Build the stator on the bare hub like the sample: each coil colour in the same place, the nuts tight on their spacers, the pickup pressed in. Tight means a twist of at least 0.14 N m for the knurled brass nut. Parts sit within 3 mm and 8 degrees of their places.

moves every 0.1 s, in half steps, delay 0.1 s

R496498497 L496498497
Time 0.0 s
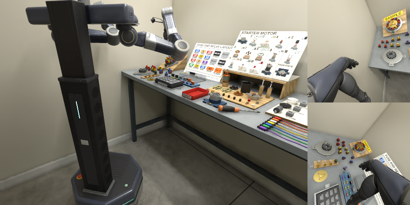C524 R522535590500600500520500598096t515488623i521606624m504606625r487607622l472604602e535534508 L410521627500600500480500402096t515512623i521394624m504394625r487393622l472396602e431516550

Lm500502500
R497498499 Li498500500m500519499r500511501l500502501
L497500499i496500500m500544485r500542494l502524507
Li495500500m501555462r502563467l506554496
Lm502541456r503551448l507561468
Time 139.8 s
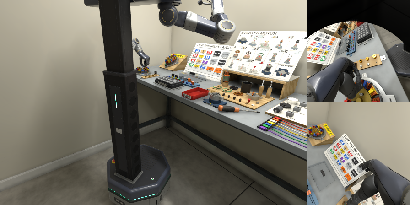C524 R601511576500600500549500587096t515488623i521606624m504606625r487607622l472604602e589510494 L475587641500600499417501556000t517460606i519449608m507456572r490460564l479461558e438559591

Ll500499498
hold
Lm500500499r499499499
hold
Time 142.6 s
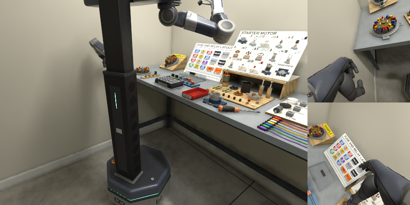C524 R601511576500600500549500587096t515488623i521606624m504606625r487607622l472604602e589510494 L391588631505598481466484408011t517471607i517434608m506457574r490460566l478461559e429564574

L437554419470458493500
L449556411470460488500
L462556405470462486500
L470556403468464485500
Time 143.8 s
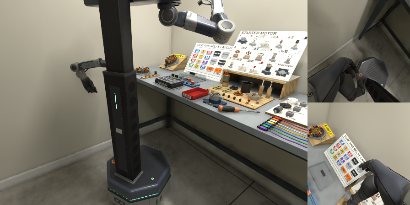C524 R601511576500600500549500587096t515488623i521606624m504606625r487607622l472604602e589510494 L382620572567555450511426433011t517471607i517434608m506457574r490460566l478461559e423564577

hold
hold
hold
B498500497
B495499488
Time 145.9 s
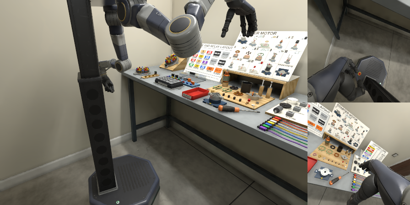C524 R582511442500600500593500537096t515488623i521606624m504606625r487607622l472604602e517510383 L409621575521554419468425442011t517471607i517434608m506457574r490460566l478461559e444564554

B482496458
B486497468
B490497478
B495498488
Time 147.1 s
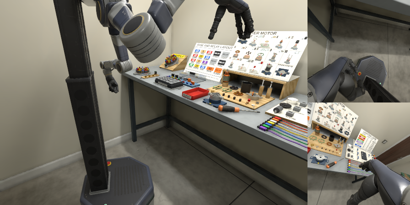C524 R562511412500600500598500520096t515488623i521606624m504606625r487607622l472604602e492510367 L416621573506554416458425449011t517471607i517434608m506457574r490460566l478461559e446564547

hold
hold
R496500500 L498502501
R496504500 L497506499
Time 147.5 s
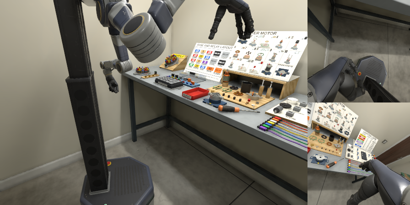C524 R562511412500600500598500520096t515488623i521606624m504606625r487607622l472604602e492510367 L416621573506554416458425449011t517471607i517434608m506457574r490460566l478461559e446564547

R497510499e500512500 L497512499e500514500
R498518501e502520499 L498518501e500524500
R498524501e503526501 L498524501e500528500
R498528501e500530500 L498530501e500532500
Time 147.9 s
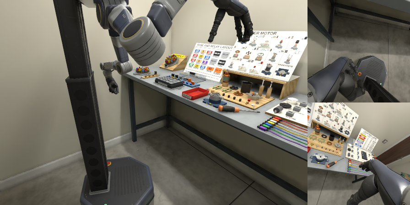C524 R562513411500600500598500520096t515488623i521606624m504606625r487607622l472604602e492513367 L416623573507554416458425449011t517471607i517434608m506457574r490460566l478461559e446566547

R497534499e500536500 L498538501e500538500
R497540499e500542500 L498542501e500540500
R496546500e498546501 L498546501e500540500
R496550502e496548502 L500550500e500540500
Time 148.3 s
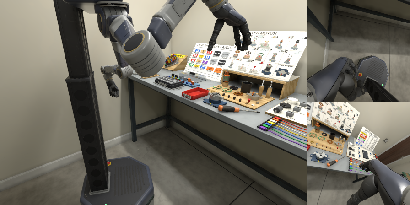C524 R562520411500600500598500520096t515488623i521606624m504606625r487607622l472604602e492521367 L416631574506554416458425449011t517471607i517434608m506457574r490460566l478461559e446574547

R498546501e498544501 L497546499e500540500
R497538499e500540500 L497540499e500540500
R497534499e500538500 L498538501e500540500
R497536499e500538500 L498538501e500540500
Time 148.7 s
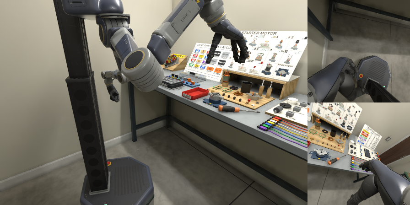C524 R562532412500600500598500520096t515488623i521606624m504606625r487607622l472604602e492531367 L416642573506554416458425449011t517471607i517434608m506457574r490460566l478461559e446583547

R498538501e500540500 L498540501e500540500
R498540501e500540500 L500542500e500540500
R498538501e500540500 L500538500e500540500
R497538499e500540500 L497540499e500540500
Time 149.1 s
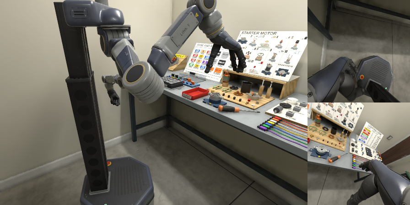C524 R562541412500600500598500520096t515488623i521606624m504606625r487607622l472604602e492540367 L416651574506554416458425449011t517471607i517434608m506457574r490460566l478461559e446592547

R496538500e500540500 L497540499e500540500
R496540500e500542500 L498540501e500540500
R498538501e500540500 L498540501e500540500
R498536501e502538499 L498540501e500540500
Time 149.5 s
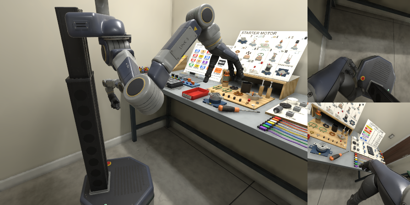C524 R562550412500600500598500520096t515488623i521606624m504606625r487607622l472604602e492549367 L416660573506554416458425449011t517471607i517434608m506457574r490460566l478461559e446601547

R498536501e502538499 L500538500e499540498
R497536499e500538500 L500538500e499540498
R497540499e500542500 L497542499e500540500
R497540499e500542500 L497542499e500540500
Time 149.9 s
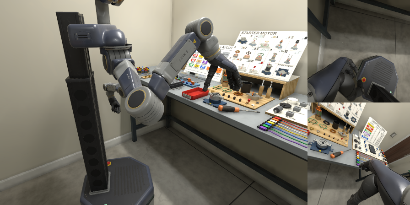C524 R562559412500600500598500520096t515488623i521606624m504606625r487607622l472604602e492557367 L416669573506554416458425449011t517471607i517434608m506457574r490460566l478461559e446610547

R498538501e500540500 L498538501e500540500
R498536501e500538500 L500536500e500540500
R498540501e500540500 L498542501e500540500
R498540501e500540500 L498542501e500540500
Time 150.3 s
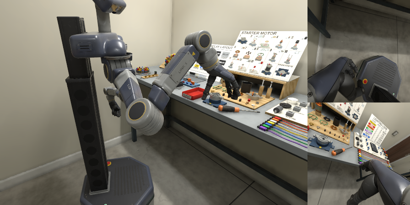C524 R562568412500600500598500520096t515488623i521606624m504606625r487607622l472604602e492567367 L416678573506554416458425449011t517471607i517434608m506457574r490460566l478461559e446619547

R496538500e500540500 L498538501e500540500
R496538500e500540500 L500540500e500540500
R497538499e500540500 L499540498e500540500
R500538500e500540500 L497540499e500540500
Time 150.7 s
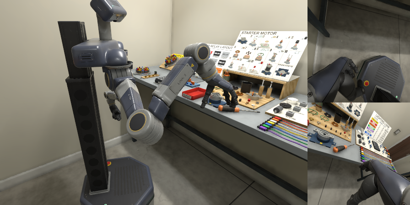C524 R562577412500600500598500520096t515488623i521606624m504606625r487607622l472604602e492576367 L416687574506554416458425449011t517471607i517434608m506457574r490460566l478461559e446628547

R498538501e500540500 L498540501e500540500
R498540501e500540500 L500540500e500540500
R497538499e500540500 L500540500e500540500
R497536499e500540500 L498538501e500540500
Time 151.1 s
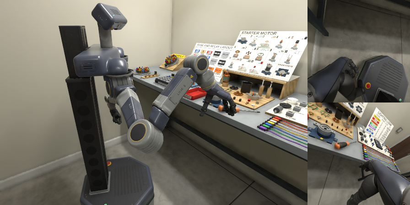C524 R562585412500600500598500520096t515488623i521606624m504606625r487607622l472604602e492585367 L416695573506554416458425449011t517471607i517434608m506457574r490460566l478461559e446637547

R498538501e500540500 L498540501e500540500
R498540501e500540500 L498540501e500540500
R498538501e500540500 L500540500e500540500
R497538499e500540500 L500538500e500540500
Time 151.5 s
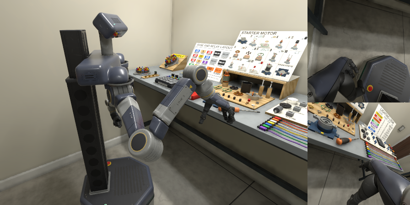C524 R562595412500600500598500520096t515488623i521606624m504606625r487607622l472604602e492594367 L416705574506554416458425449011t517471607i517434608m506457574r490460566l478461559e446646547

R497538499e500540500 L497540499e500540500
R498538501e500538500 L497540499e499540498
R498534501e502536499 L500536500e499540498
R498530501e502534499 L500532500e501540497
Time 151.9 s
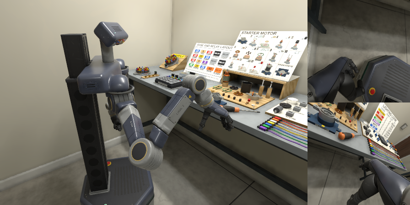C524 R562604412500600500598500520096t515488623i521606624m504606625r487607622l472604602e492602367 L415714573506554416458425449011t517471607i517434608m506457574r490460566l478461559e446655547

R498526501e504530498 L498528501e502538499
R498520501e502522499 L498520501e500528500
R497512499e500514500 L500514500e500516500
R497506499 Le500506500
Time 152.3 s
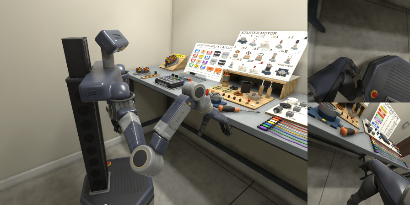C524 R562610412500600500598500520096t515488623i521606624m504606625r487607622l472604602e492609367 L416720574506554416458425449011t517471607i517434608m506457574r490460566l478461559e446663547

hold
hold
L498502501
R498504501 L498506501
R498512501e500514500 L500514500e500514500
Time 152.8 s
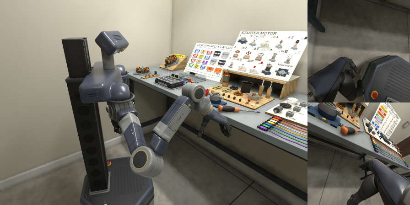C524 R562610411500600500598500520096t515488623i521606624m504606625r487607622l472604602e492610367 L416721573506554416458425449011t517471607i517434608m506457574r490460566l478461559e446664547

R498522501e500524500 L500522500e499526498
R498528501e502530499 L499530498e499532498
R498534501e500536500 L497538499e500536500
R497544499e498544501 L498546501e501540502
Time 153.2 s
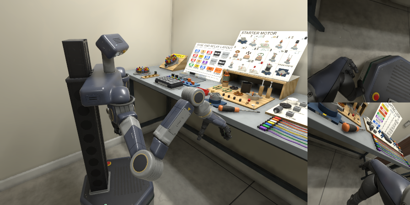C524 R562615412500600500598500520096t515488623i521606624m504606625r487607622l472604602e492614367 L416725573506554416458425449011t517471607i517434608m506457574r490460566l478461559e446668547

R497552499e496550502 L499552503e499540503
R498546501e498546501 L500546500e500540500
R498540501e500542500 L500542500e500540500
R497538499e500540500 L500542500e500540500
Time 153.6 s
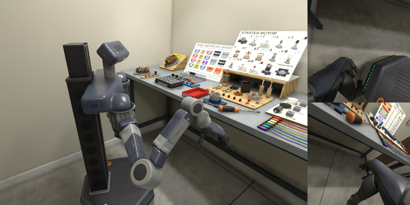C524 R562626412500600500598500520096t515488623i521606624m504606625r487607622l472604602e492625367 L416736574507554416458425449011t517471607i517434608m506457574r490460566l478461559e446677547

R497538499e500540500 L498540501e500540500
R498536501e500538500 L498538501e500540500
R498538501e500540500 L500540500e500540500
R500538500e500540500 L500538500e499540498
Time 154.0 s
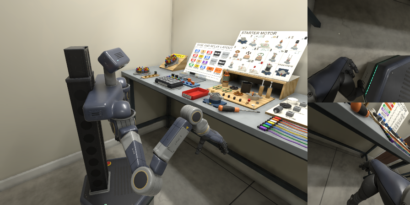C524 R562635412500600500598500520096t515488623i521606624m504606625r487607622l472604602e492634367 L416745574506554416458425449011t517471607i517434608m506457574r490460566l478461559e446686547

R499540498e500540500 L499540498e500540500
R497538499e500540500 L499540498e500540500
R498536501e500538500 L500538500e500540500
R498538501e500540500 L498540501e500540500
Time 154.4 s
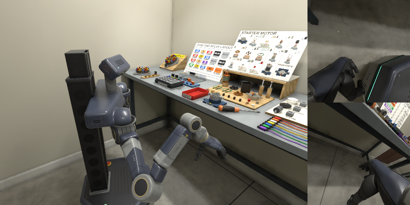C524 R562644411500600500598500520096t515488623i521606624m504606625r487607622l472604602e492643367 L416754573506554416458425449011t517471607i517434608m506457574r490460566l478461559e446695547

R498538501e500540500 L498540501e500540500
R497538499e500540500 L500540500e500540500
R497536499e500538500 L500538500e500540500
R498538501e500540500 L500540500e500540500
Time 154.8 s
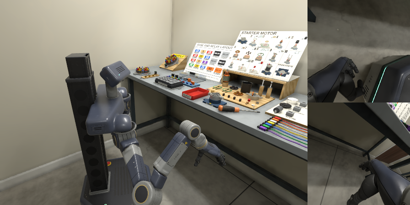C524 R562653412500600500598500520096t515488623i521606624m504606625r487607622l472604602e492652367 L416763573506554416458425449011t517471607i517434608m506457574r490460566l478461559e446704547

R498538501e500540500 L500540500e500540500
R498542501e500542500 L500542500e500540500
R500538500e500540500 L498540501e500540500
R500536500e500538500 L498538501e500540500
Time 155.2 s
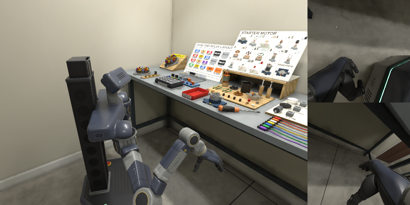C524 R562662412500600500598500520096t515488623i521606624m504606625r487607622l472604602e492661367 L416772573506554416458425449011t517471607i517434608m506457574r490460566l478461559e446713547

R498538501e500540500 L500540500e500540500
R497538499e500540500 L500540500e500540500
R497538499e500540500 L499538498e499540498
R498534501e500536500 L500536500e499540498
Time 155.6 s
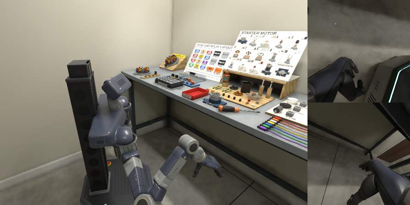C524 R562671412500600500598500520096t515488623i521606624m504606625r487607622l472604602e492669367 L416781574506554416458425449011t517471607i517434608m506457574r490460566l478461559e446722547

R498528501e504530498 L500530500e501540497
R500518500e504522498 L498520501e502530499
R500510500 L500510500e500516500
L500504500
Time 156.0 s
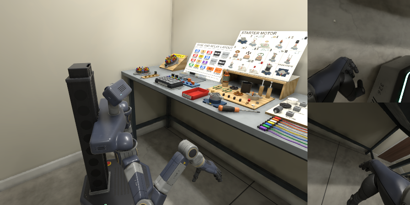C524 R562677412500600500598500520096t515488623i521606624m504606625r487607622l472604602e492676367 L416787573506554416458425449011t517471607i517434608m506457574r490460566l478461559e446730547

hold
hold
hold
L505504515504498504500t500498499
L511510535512494510500t501496499i501503499m500500499r500499498l501500499
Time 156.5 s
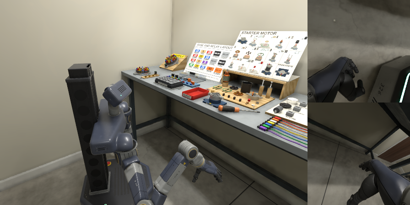C524 R562677412500600500598500520096t515488623i521606624m504606625r487607622l472604602e492677367 L415788573506554416458425449011t517471607i517434608m506457574r490460566l478461559e446731547

L519518560518488518500t500498499i500501499m500499500r500499500l501500500
L528524582525482523500t500497499i500503499m500500499r500500499l500500499
L531526594529480523500t500502501i500499501m500500501r500500501l500500501
L532528596532478524500i500499501
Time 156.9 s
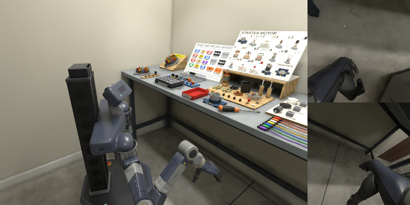C524 R562678412500600500598500520096t515488623i521606624m504606625r487607622l472604602e492677367 L419791584506563422469427439008t518469606i518435607m506456573r490459565l479461559e447731546

L536530594532474524500r500500501
L539530592534472523500t500501500
L543534590537468524500i500501500
L547536586539464525500
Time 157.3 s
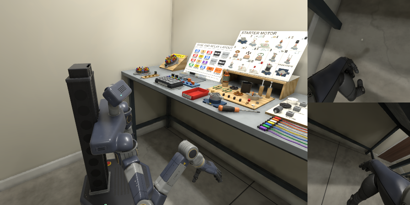C524 R562678412500600500598500520096t515488623i521606624m504606625r487607622l472604602e492677367 L427798606505580440495441420010t518470607i518435608m506457574r490460566l479461560e449731545

L554540581543460523500
L557540574546456520500
L556538564543458514500
L552536555541462511500
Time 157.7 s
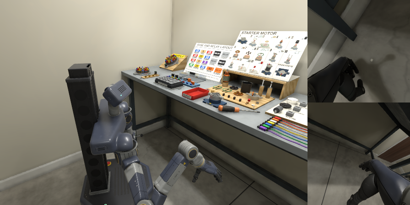C524 R562678412500600500598500520096t515488623i521606624m504606625r487607622l472604602e492677367 L439807628502596472532473409010t518470606i518435608m506457574r490460566l479461560e450731543

L544530543535470507500e531490518
L536520531524478504500e530490521
L522512518514486502500
hold
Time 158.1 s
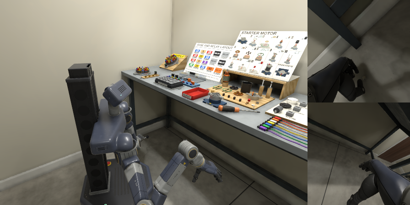C524 R562677412500600500598500520096t515488623i521606624m504606625r487607622l472604602e492677367 L448813638500600496552496415010t518470606i518435608m506457574r490460566l479461560e456729546

hold
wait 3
L499500498
hold
hold
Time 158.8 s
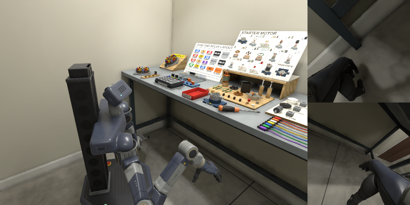C524 R562678412500600500598500520096t515488623i521606624m504606625r487607622l472604602e492677367 L450814639500600500556500417010t518470606i518435608m506457574r490460566l479461560e457729547

hold
L499502498500504500500
L497506495502508499500
L496508493502510499500
L497508495499510498500
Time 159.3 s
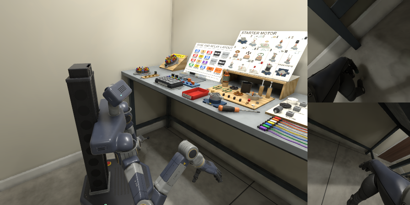C524 R562678412500600500598500520096t515488623i521606624m504606625r487607622l472604602e492677367 L450815638500600500553500415010t518470606i518435608m506457574r490460566l479461560e456729546

L499510498
L500512500500502500500
L502510499
L500510500
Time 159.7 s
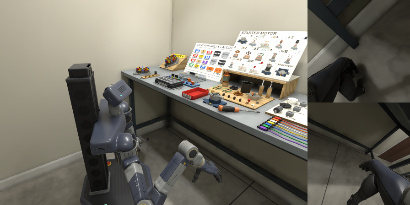C524 R562678412500600500598500520096t515488623i521606624m504606625r487607622l472604602e492677367 L449818638500600500549500413010t518470606i518435608m506457574r490460566l479461560e455729546

L500510500
L501508502
L500506500
L500506500
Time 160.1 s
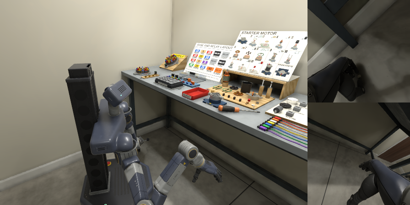C524 R562678412500600500598500520096t515488623i521606624m504606625r487607622l472604602e492677367 L450820638500600500549500413010t518470606i518435608m506457574r490460566l479461560e456729547

L500506500
L500504500
hold
L500502500
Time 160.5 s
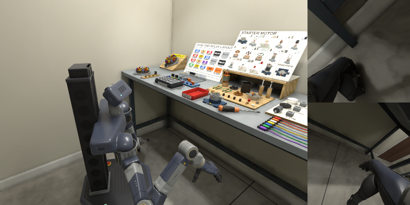C524 R562678412500600500598500520096t515488623i521606624m504606625r487607622l472604602e492677367 L450821638500600500549500413010t518470606i518435608m506457574r490460566l479461560e456729548

hold
L500504500
hold
L500500500
